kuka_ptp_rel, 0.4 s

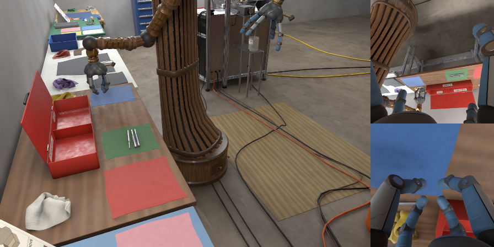R joints 10 -38 97 100 40 -102 -21, -288 -637 937, 1 0 -100, 21 -98 0, 39, tips 0 -29 179, 29 0 179, 0 29 179, -29 0 179. L joints -2 84 -82 79 101 -89 -111, 560 -262 1241, -29 -19 -94, 94 -22 -25, 195, tips 0 110 179, 146 0 157, 0 -110 179, -146 0 157. Torso joints 532. Base. Camera 984 -1693 1599, -46 73 -51, 86 51 -3

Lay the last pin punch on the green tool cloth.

R: PTP_REL {A1 -3.50, A2 -4.29, A3 3.62, A4 -10.25, A5 2.96, A6 5.29, A7 -5.50}
R: GRIP(38.6)
L: PTP_REL {A1 0.07, A2 -0.01, A3 0.01, A4 0.05, A5 0.01, A6 0.00, A7 -0.03}
